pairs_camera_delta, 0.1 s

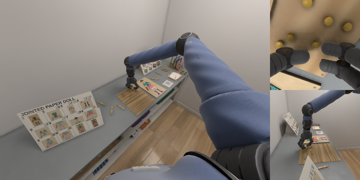R -25 -22 1047, 7 60 80, -93 -26 27, 16, tips 0 -20 159, 15 19 160, -15 18 160. Base. Camera 732, 0 -72 -69

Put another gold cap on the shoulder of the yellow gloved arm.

position x=+0 y=+5 z=+5 grip=+1 thumb thumb_x=+0 thumb_y=+0 thumb_z=+0 index index_x=+0 index_y=+1 index_z=+0 middle middle_x=+0 middle_y=+0 middle_z=+0 | base forward=+0 left=+0 turn_left=+0.0
